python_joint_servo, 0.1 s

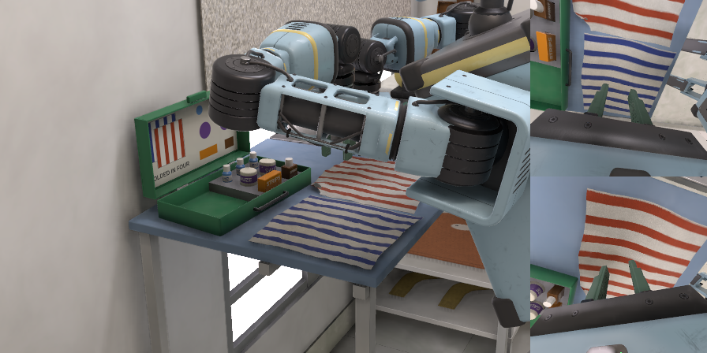R joints 120 47 -96 120 -88 87 -47, 429 -192 69, 1 -1 -100, -87 -50 0, 36. L joints 126 21 -88 116 102 -91 3, 377 33 143, 0 -1 -100, -100 3 0, 36. Torso joints 422. Base. Camera -303 1310 668, 51 -77 -37, -84 -54 -4
right.servo_j([2.095, 0.817, -1.669, 2.091, -1.544, 1.516, -0.820])
right.gripper.move(0.036)
left.servo_j([2.206, 0.365, -1.533, 2.018, 1.786, -1.582, 0.058])
left.gripper.move(0.036)
torso.move(0.422)
base.move(0.000, 0.000, 0.000)

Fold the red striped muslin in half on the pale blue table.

right.servo_j([2.099, 0.955, -1.669, 2.170, -1.540, 1.531, -0.669])
left.servo_j([2.178, 0.206, -1.553, 1.896, 1.747, -1.562, 0.116])
